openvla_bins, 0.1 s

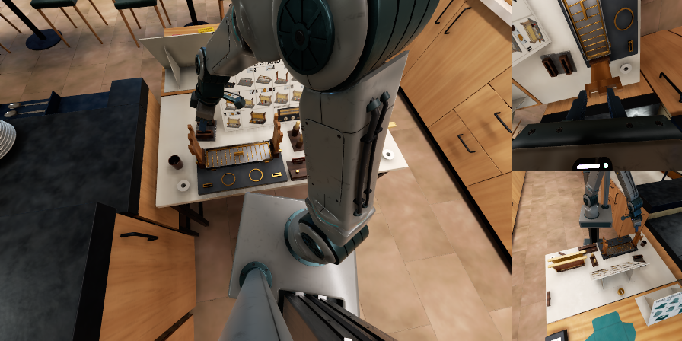R -173 -160 635, -35 36 86, -5 91 -41, 34. Base. Head 8 66. Camera 1599, 0 -41 -91

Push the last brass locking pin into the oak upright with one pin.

147 127 129 129 118 138 78 128 128 128 128 128
